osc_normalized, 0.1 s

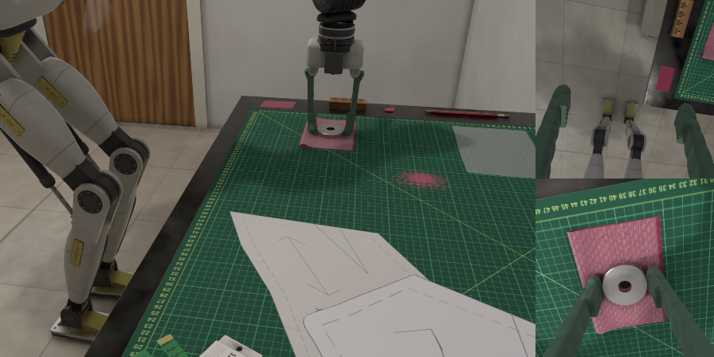R 691 -221 22, 0 0 -100, 100 0 0, 53. L 590 45 252, 0 0 -100, 0 -100 0, 124. Camera 724 -1155 423, -14 86 -49, 99 17 0

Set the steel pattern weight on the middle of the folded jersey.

[0.000, 0.000, 0.000, 0.000, 0.000, 0.000, -0.12, 0.000, 0.000, 0.000, 0.000, 0.000, 0.000, -1.00]
